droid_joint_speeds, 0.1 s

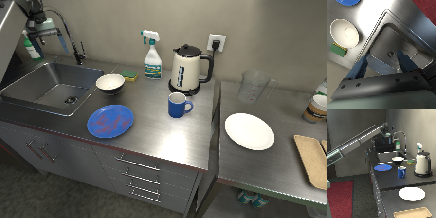R joints 27 112 220 275 -2 -111 -27, 875 -419 244, 0 -3 -100, 0 100 -3, 85. Camera 47 -493 556, 62 -36 -69, -50 -87 0

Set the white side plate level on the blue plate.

[0.13, 0.01, -0.090, -0.094, -0.26, 0.15, -0.21, 0.52]
